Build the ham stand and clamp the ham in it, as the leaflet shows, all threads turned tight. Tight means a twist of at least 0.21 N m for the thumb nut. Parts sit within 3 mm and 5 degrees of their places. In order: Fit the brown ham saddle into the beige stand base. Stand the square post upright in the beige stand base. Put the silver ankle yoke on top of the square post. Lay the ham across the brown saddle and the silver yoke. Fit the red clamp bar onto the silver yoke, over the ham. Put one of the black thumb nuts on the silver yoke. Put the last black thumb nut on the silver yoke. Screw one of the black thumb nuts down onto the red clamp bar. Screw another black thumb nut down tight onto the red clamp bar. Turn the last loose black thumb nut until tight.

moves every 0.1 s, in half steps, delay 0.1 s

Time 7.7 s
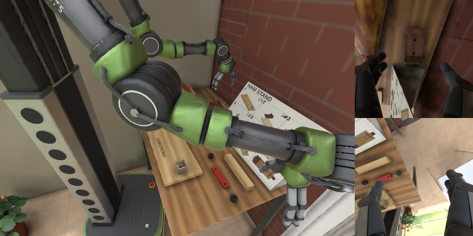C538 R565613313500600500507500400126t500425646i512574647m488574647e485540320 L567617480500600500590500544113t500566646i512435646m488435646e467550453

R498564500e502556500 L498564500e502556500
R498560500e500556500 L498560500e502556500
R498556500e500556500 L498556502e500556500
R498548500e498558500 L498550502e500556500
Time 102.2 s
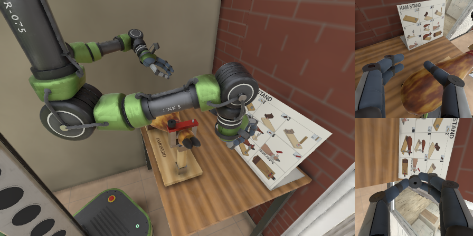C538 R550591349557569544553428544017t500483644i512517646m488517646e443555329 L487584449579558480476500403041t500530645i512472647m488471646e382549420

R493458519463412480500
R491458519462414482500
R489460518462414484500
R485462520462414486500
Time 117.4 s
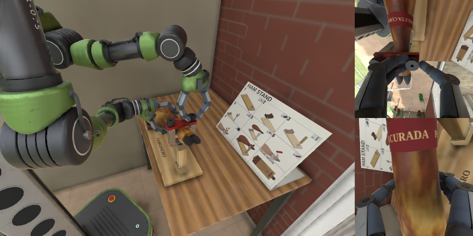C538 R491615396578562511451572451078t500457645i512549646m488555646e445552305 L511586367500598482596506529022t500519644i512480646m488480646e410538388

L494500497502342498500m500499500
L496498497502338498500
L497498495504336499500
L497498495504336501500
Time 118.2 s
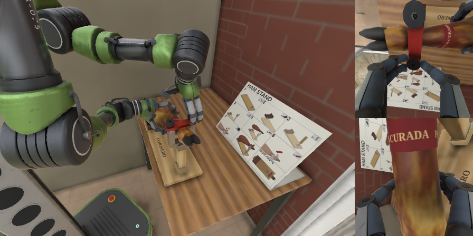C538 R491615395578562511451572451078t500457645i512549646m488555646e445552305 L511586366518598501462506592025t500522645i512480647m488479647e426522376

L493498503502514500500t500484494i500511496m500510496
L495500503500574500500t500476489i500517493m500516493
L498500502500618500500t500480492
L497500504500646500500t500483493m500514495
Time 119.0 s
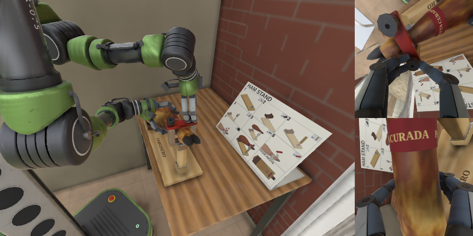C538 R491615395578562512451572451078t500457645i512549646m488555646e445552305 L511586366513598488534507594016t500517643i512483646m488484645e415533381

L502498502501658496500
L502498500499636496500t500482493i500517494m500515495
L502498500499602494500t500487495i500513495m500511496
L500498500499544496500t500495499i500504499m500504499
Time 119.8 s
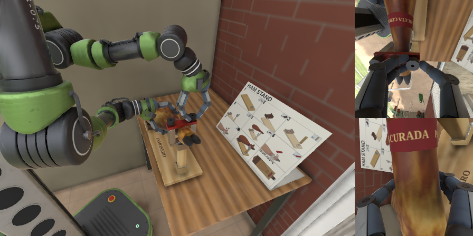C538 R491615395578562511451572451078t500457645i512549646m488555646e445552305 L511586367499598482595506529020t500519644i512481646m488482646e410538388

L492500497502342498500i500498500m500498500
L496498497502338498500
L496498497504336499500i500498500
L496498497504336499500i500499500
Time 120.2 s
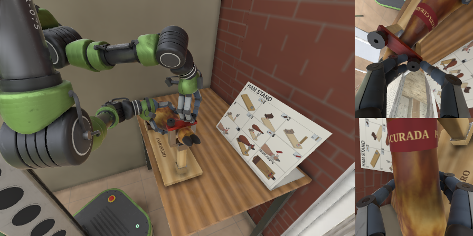C538 R491615395578562511451572451078t500457645i512549646m488555646e445552305 L511586366512598486545507589025t500521643i512479646m488479646e413535382

L495498495504342501500t500500502i500503501m500502501
L494496497504366501500t500499502i500503501m500503501
L494496499504398501500i500504501m500504501
L494496501504456501500t500496501i500503500m500503500
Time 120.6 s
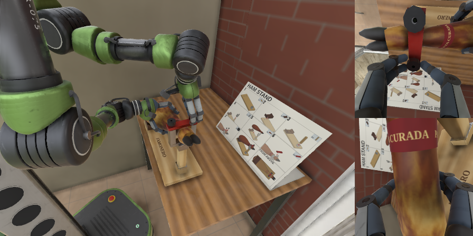C538 R491615395578562511451572451078t500457645i512549646m488555646e445552305 L511586366518598501462506592024t500521645i512480647m488480646e426522376

L494498501502512500500t500494498i500505498m500505498
L496500501500574500500t500486494i500512496m500511496
L497500504498618500500t500483492i500515494m500513495
L497500504500646500500t500488495i500512496m500509497
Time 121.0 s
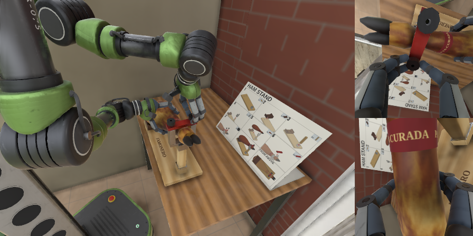C538 R492615395578562512451572451078t500457645i512549646m488555646e445552305 L511586366518598503455505589019t500518645i512482647m488483646e427519375

L497498506500658498500t500492497i500510497m500507498
L497498506502662498500t500491496i500511496m500508497
L497498506503662496500t500492497i500510496m500507497
L500498502501664496500t500490496i500512496m500508497
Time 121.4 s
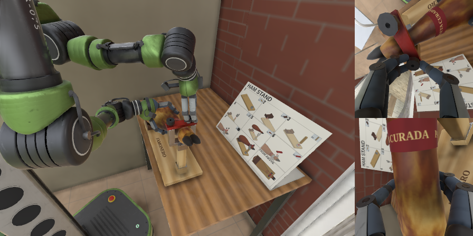C538 R491615395578562512451572451078t500457645i512549646m488555646e445552305 L511586366513598488534507594018t500518644i512482647m488484646e415533381

L502498502501658496500t500486495i500514495m500510497
L504498501499636494500t500484493i500515494m500511495
L504498501499604494500t500483493i500516494m500513495
L502498498499566496500
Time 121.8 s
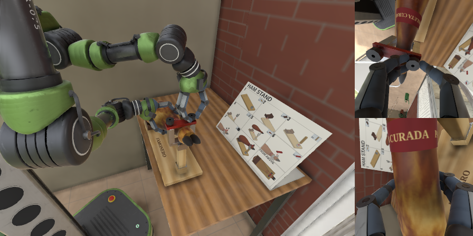C538 R491615395578562511451572451078t500457645i512549646m488555646e445552305 L511586366499598482593507536017t500518644i512482646m488484646e410538387

Lt500486495i500515495m500510497
Lt500489497i500512496m500508498
hold
Lt500489496m500508497
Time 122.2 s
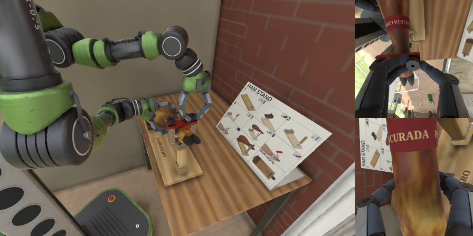C538 R491615395578562511451572451078t500457645i512549646m488555646e445552305 L512586366496598483599506509018t500518644i512482646m488484646e411537389

Lt500490496i500511496m500507497
Lt500491497m500506498
Lt500492497i500510497
L494496497
hold
L494496497m500505498
hold
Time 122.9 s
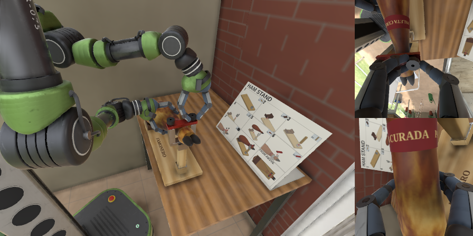C538 R491615395578562511451572451078t500457645i512549646m488555646e445552305 L511586366496598482599506508018t500518645i512482647m488484646e411538389

hold
L496496499500478500500t500496499i500505498m500503499
L494498499500452500500t500499500i500501500m500501500
L492498499500412500500t500501500i500499500m500499500
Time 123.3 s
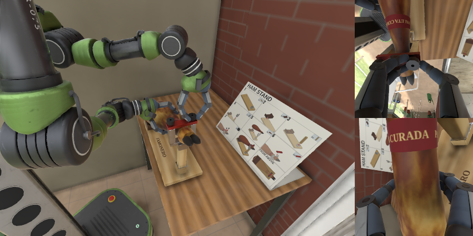C538 R491615395578562511451572451078t500457645i512549646m488555646e445552305 L511586366497598482599506513019t500519645i512482647m488483646e411538389

L492500499502378500500t500503500i500497500m500498500
L492498499502354500500t500504500i500496500m500497500
L494500499502342498500i500496500m500496500
L494498497502338498500
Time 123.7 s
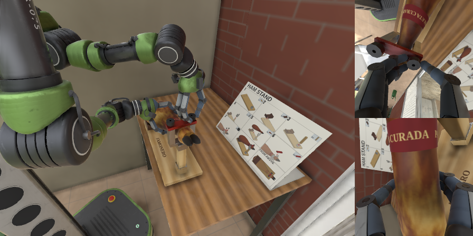C538 R491615395578562511451572451078t500457645i512549646m488555646e445552305 L511586366507598483572507569026t500523645i512478647m488481647e410538385

L496498497504336499500
L497498495504336499500
L495498495504342499500t500497501i500505500m500504500
L494498497504364501500t500496501i500506500m500505500
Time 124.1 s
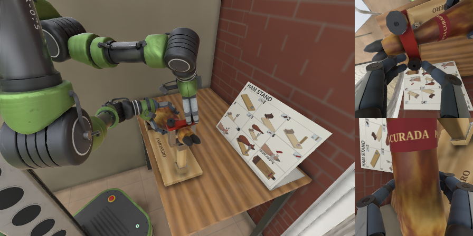C538 R491615395578562511451572451078t500457645i512549646m488555646e445552305 L511586366517598495491507599029t500523645i512476647m488478647e419529379

L494496501504398501500t500501500i500506500
L494496501502456500500t500495498i500504499m500503499
L494498501502514500500t500489495i500507497m500507497
R494492499500502500500 L496500501500574500500t500486496i500509497m500509497
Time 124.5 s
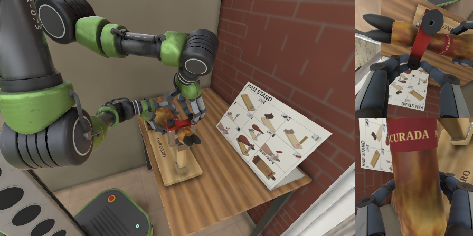C538 R492615395578562512451572451078t500457645i512549646m488555646e445552305 L511586366517598505445505583021t500521645i512482647m488483646e429517375

L498500502500618500500t500487496i500510497m500510497
L497500504500646500500t500487495i500512495m500511496
L497498506500658498500t500487495m500512496
L497498506502662498500t500486495i500513495m500513495
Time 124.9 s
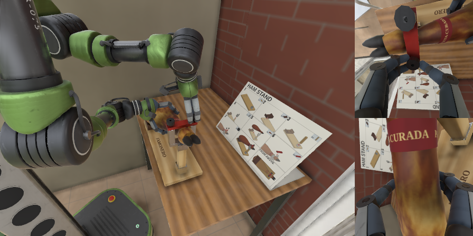C538 R491615395578562511450571451078t500457645i512549646m488555646e445552305 L511586366516598493502506600017t500518644i512483646m488484646e421527378

L499498504500662498500t500485494i500514495
L500498502501662496500i500513495
L502498502501658496500t500486495
L502498500499636494500
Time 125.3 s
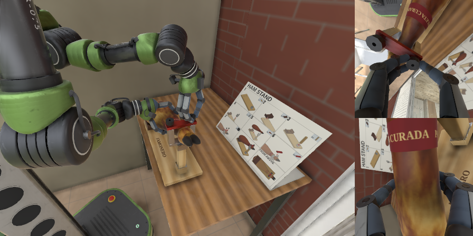C538 R491615395578562511450571451078t500457645i512549646m488555646e445552305 L511586366504598483578507562017t500518644i512483646m488484646e411537384

L504498501499602494500t500490497i500510497m500509497
R494492497 L502498500499544496500t500497499i500503499m500503499
L498498500500486498500t500501500i500499500m500499500
L492498499500426500500t500502500i500498500m500498500
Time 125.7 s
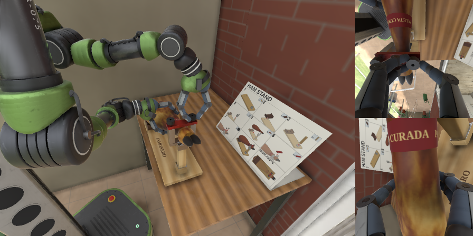C538 R492615395578562511450571451078t500457645i512549646m488555646e445552305 L512586366498598482598505517019t500519645i512482646m488483646e411538389

L490498498500382500500t500503500i500497500m500497500
L490500498500354500500t500503500i500496500m500497500
L494500499502342498500i500497500
L496500497502338498500
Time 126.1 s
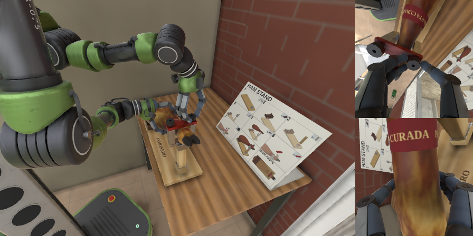C538 R491615395578562511450571451078t500457645i512549646m488555646e445552305 L510586366507598483571507570026t500522645i512479647m488480646e410538385

L496498497504336499500i500499500m500497500
L497498495504336499500i500499500
L495498495504342501500t500497501i500504500m500504500
L494496497504366501500i500505500
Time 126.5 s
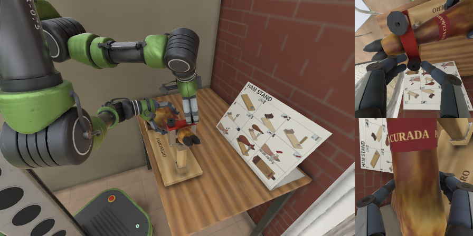C538 R491615395578562511450571451078t500457645i512549646m488555646e445552305 L511586366518598495491507599028t500523645i512477647m488477647e419530379

R494492499500500502500 L494496501504398501500t500496500i500505500
L494496501502456500500t500496499i500503499m500502499
L496498501500512500500t500489495i500508497m500508497
L496500501500574500500t500482492i500513495m500514495
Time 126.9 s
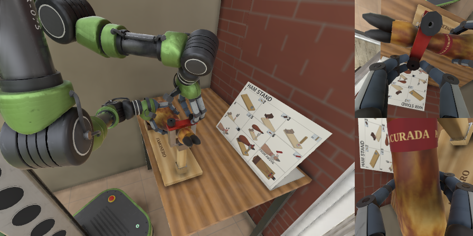C538 R492615395577562511450571451078t500457645i512549646m488555646e445552305 L511586366517598505444505583021t500520645i512482646m488482646e429517375

R494490499 L498498502500618500500t500482492i500514495
L497498504500646500500t500483493i500515495m500514495
L497498506500658498500t500483493
L497498506502662498500
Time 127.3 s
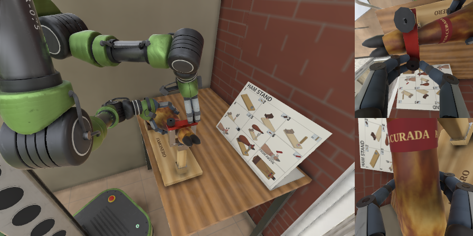C538 R491615395577562511450571451078t500457645i512550646m488555646e445552305 L511586366516598493502507600017t500517644i512483646m488483646e421527378

L499498504503662496500
R494492497 L500498502501662496500
L502498502501658496500t500484494i500513495m500513495
L502498502501636494500
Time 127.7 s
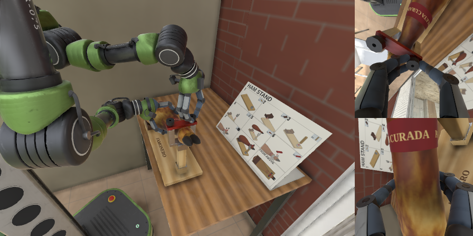C538 R491615395577562511450571451078t500457645i512550646m488555646e445552305 L511586366504598483578507562017t500517644i512483646m488483646e411537384

L502496500499602494500t500488496i500510497m500510497
L500498500499544496500t500496499i500504499m500503499
L498498500500486498500t500501500i500499500m500499500
L494498499500426500500t500502500i500498500m500498500
